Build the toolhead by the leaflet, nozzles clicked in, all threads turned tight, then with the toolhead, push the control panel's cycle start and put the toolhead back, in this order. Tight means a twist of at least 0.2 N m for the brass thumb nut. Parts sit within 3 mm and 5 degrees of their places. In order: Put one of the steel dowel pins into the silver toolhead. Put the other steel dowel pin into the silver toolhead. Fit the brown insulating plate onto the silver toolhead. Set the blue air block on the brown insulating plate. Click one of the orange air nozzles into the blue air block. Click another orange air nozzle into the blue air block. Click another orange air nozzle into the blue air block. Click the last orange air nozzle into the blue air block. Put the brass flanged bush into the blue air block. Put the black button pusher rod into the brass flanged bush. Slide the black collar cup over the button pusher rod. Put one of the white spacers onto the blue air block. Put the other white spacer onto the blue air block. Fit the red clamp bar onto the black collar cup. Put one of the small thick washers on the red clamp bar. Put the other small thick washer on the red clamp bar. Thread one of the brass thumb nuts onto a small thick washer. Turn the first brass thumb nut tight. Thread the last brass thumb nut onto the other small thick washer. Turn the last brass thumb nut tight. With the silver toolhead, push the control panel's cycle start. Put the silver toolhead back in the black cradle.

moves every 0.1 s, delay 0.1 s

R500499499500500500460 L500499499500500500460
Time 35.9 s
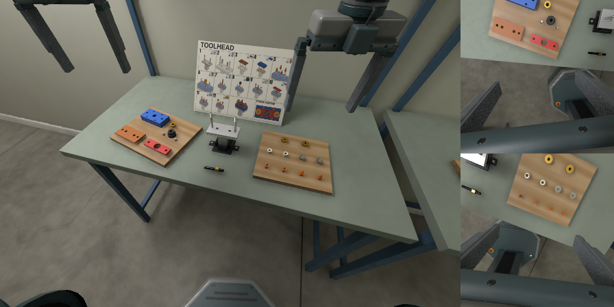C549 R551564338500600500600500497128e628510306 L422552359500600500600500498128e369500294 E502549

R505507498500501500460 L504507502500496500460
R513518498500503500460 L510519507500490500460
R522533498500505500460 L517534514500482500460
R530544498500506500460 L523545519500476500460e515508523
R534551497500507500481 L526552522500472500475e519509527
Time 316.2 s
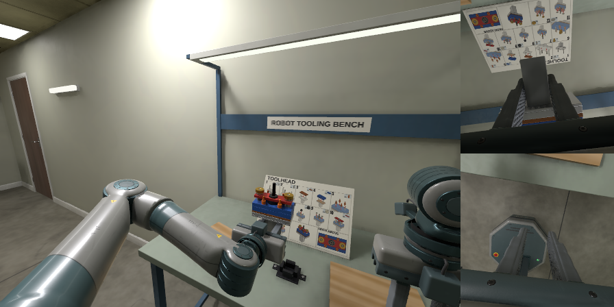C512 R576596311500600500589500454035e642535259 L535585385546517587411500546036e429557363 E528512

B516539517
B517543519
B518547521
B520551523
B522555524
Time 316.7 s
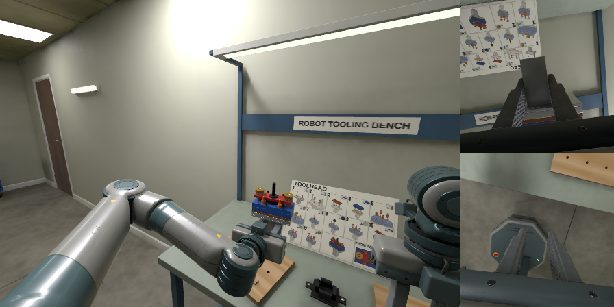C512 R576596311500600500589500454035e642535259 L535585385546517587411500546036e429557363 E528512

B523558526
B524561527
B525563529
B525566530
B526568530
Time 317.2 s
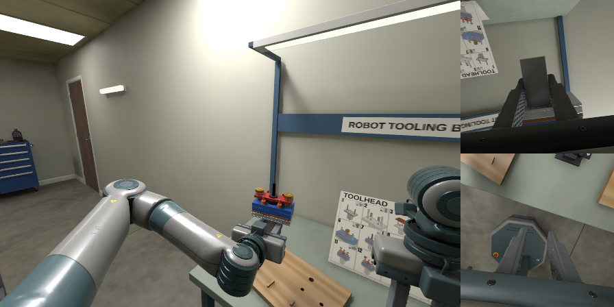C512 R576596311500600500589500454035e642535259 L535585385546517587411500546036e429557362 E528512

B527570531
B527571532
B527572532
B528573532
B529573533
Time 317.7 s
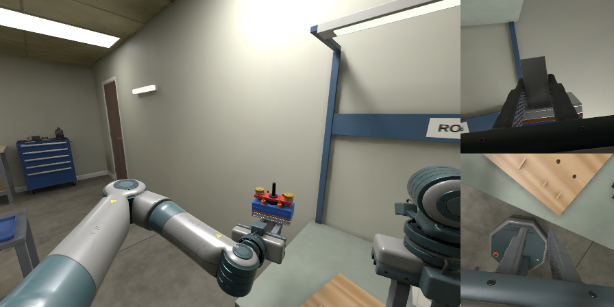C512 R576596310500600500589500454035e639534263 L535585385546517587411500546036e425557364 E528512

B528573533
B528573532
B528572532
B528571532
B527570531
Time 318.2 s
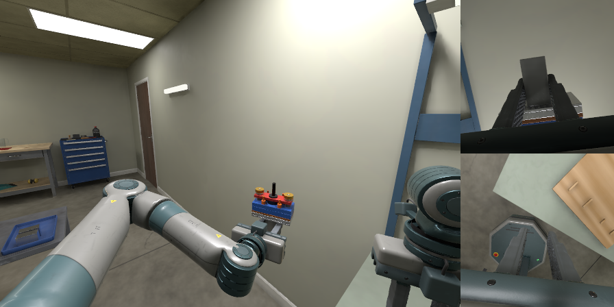C512 R576596310500600499589500454035e640534263 L535585385546517587411500546036e425557364 E528512

B526568530
B525566529
B524563529
B524561527
B523557526
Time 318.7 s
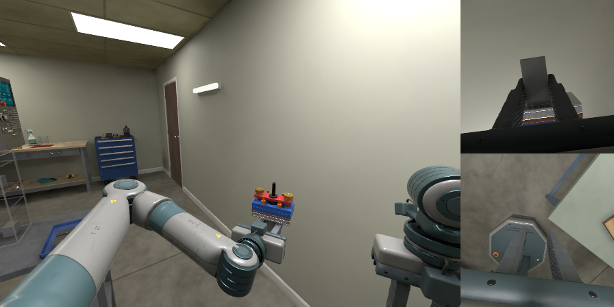C512 R576596310500600499589500454035e643534258 L535585385546517587411500546036e430557362 E528512

B521554524
B520551523
B519547521
B517543519
B515539517
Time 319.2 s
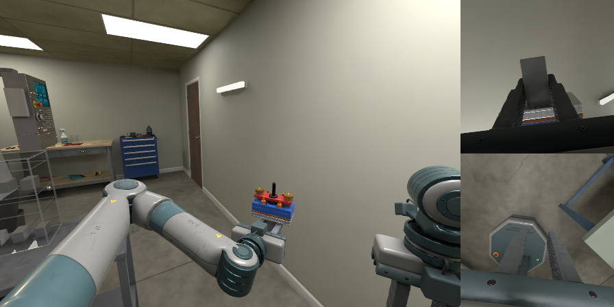C512 R576596310500600499589500454035e641534262 L535585385546517587411500546036e427557363 E528512

B514534515
B512529513
B510525511
B508521509
B506515507
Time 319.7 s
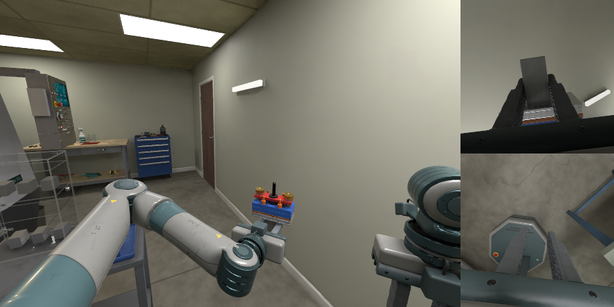C512 R576596310500600499589500454035e643534258 L535585385546517587411500546036e430557362 E528512

B504510505
B502505503
B504503502
B511505505
B522510511
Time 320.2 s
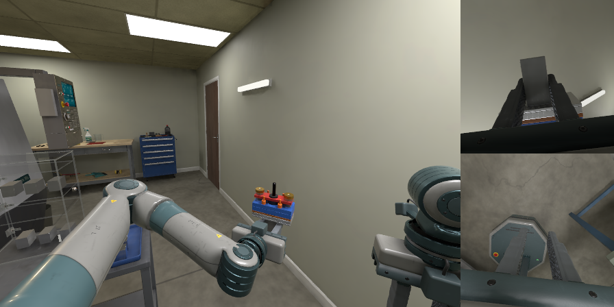C512 R576596310500600500589500454035e643534259 L535585385546517587411500546036e430557362 E528512

B533515517
B542519521
B548522523
B551524525
B551524526
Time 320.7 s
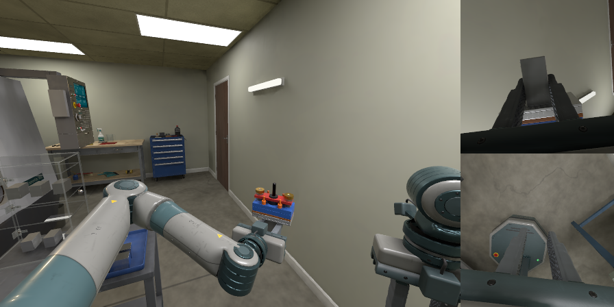C512 R576596311500600499589500454035e643535259 L535586386545517587411500546036e430558362 E528512

B549523525
B544520522
B536517518
B526512513
B515507507
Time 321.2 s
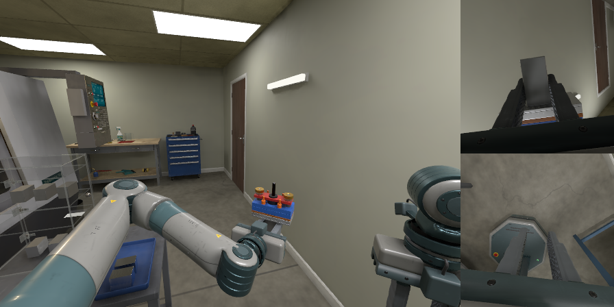C512 R576596310500600499589500454035e643534260 L535586385546517587411500546036e429557363 E528512

hold
hold
hold
hold
hold
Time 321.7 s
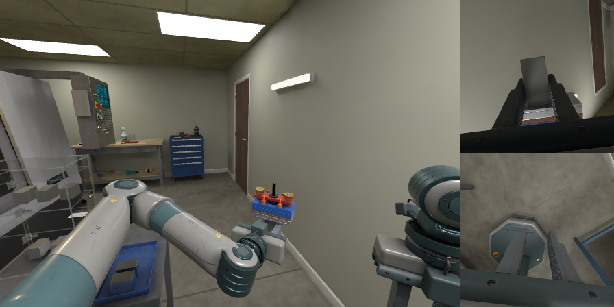C512 R576595310500600500589500454035e643534259 L535585385546517587411500546036e430557363 E528512

hold
hold
hold
L500496497
B502499502
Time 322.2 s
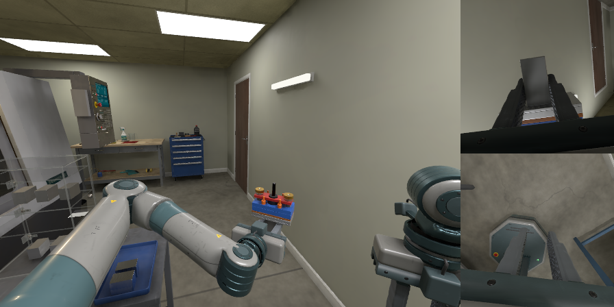C512 R576596311500600499589500454035e643534259 L535585385546517587411500546036e430557362 E528512

B506498504
B511496508
B516495511
B522493515
B527491518
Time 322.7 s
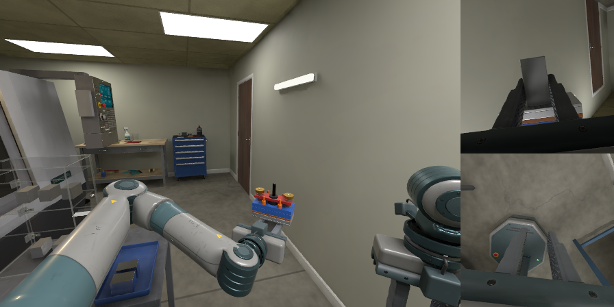C512 R576596311500600500589500454035e644535261 L535585386546517587411500546036e430558363 E528512

B531490522
B535489525
B539488527
B543486530
B546486533
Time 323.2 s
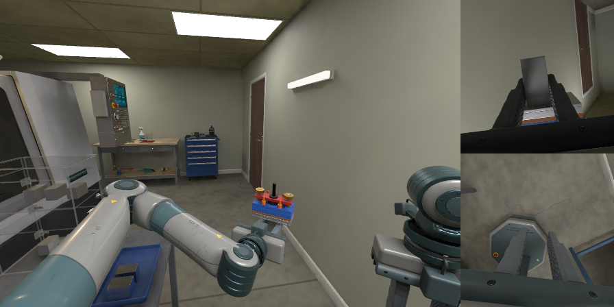C512 R576596311500600500589500454035e643535259 L535586385546517587411500546036e430558363 E528512

B550485535
B553484537
B556483539
B557482541
B559482542
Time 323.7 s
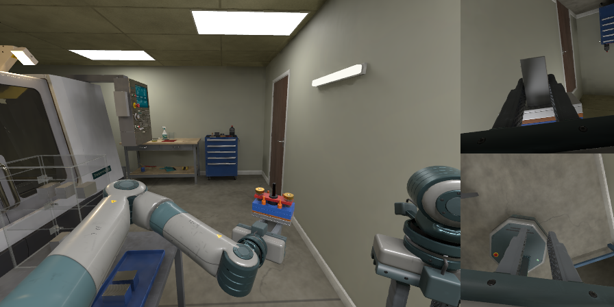C512 R576596311500600500589500454035e643535259 L535586385546517587411500546036e430558363 E528512

B561482543
B563481543
B563481544
B563481544
B563481544
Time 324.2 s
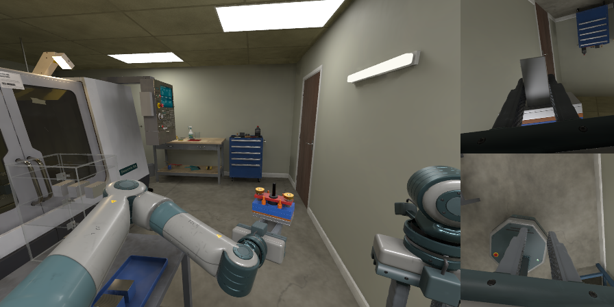C512 R576596311500600500589500454035e645535264 L535586385546517587411500546036e430557364 E528512

B562481543
B561482543
B560482542
B558483541
B555483539
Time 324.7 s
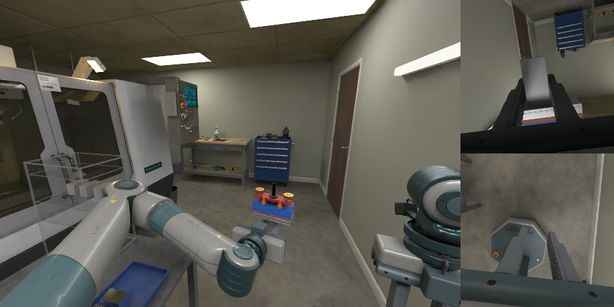C512 R576596311500600500589500454035e643534259 L535586385546517587411500546036e430557362 E528512

B553484537
B550484535
B547486533
B543487530
B539488527
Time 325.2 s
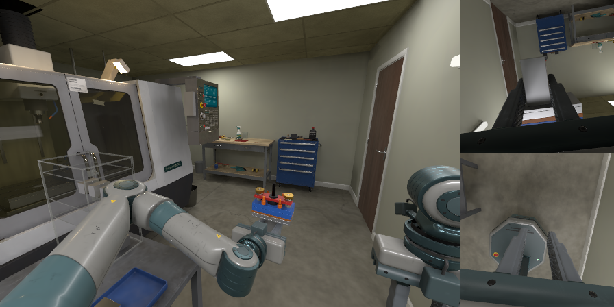C512 R576596310500600500589500454035e644534262 L535586385546517587411500546036e429557363 E528512

B535488525
B530490522
B526491518
B521493515
R499499498 B517494512
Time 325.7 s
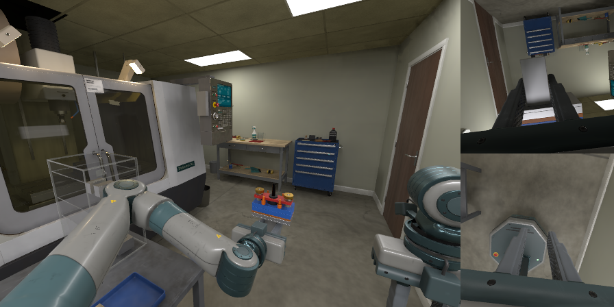C512 R576596310500600499589500454035e642534258 L535586385546517587411500546036e429557362 E528512

B511496508
B506498504
B503500502
B503499501
B506498501
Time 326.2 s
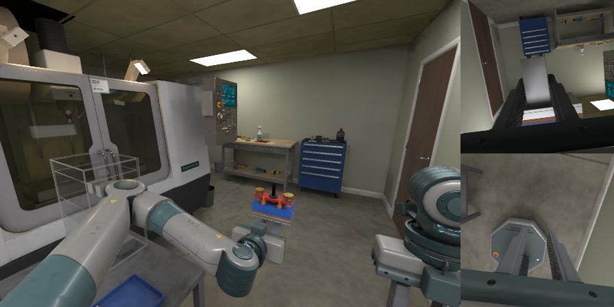C512 R576596310500600500589500454035e643534259 L535585385546517587411500546036e429557362 E528512

B511497502
B516496503
B519495505
B523494505
B526493506
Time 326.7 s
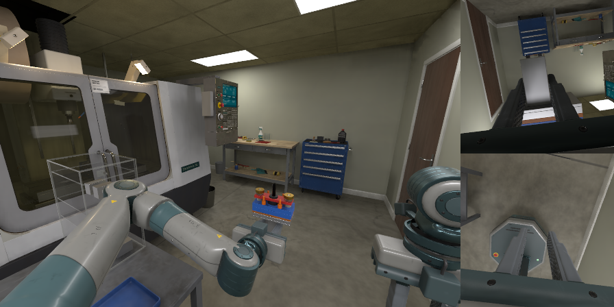C512 R576596311500600500589500454035e644535260 L535586386546517587411500546036e430558363 E528512

B530492507
B533492508
B537491508
B540490509
B543489510
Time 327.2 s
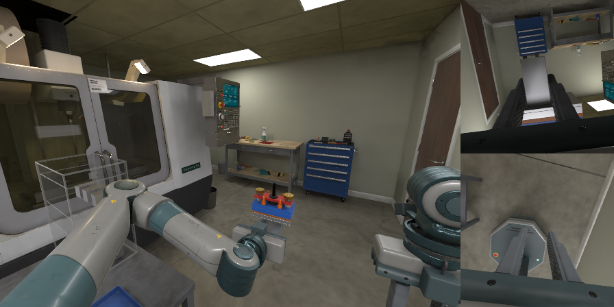C512 R576596311500600500589500454035e643535259 L535585385546517587411500546036e430558363 E528512

B546488510
B549487510
B551487511
B553487512
B556486513
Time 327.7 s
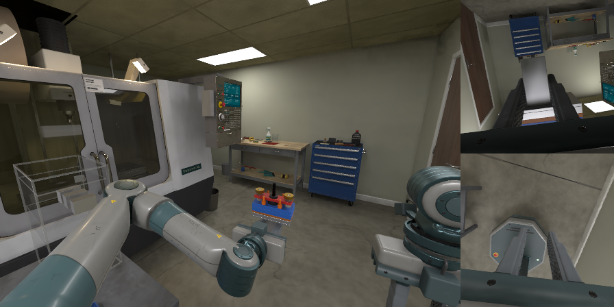C512 R576596311500600500589500454035e643535259 L535586385546517587411500546036e430558363 E528512

B558485513
B559485513
B560485514
B561484514
B562484514
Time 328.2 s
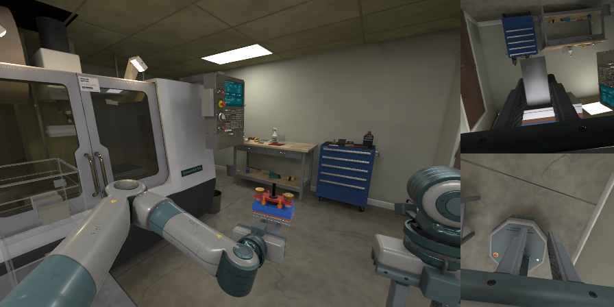C512 R576596311500600500589500454035e645535262 L535586385546517587411500546036e431557364 E528512

B563484514
B564484514
B564484514
B563484514
B563484514
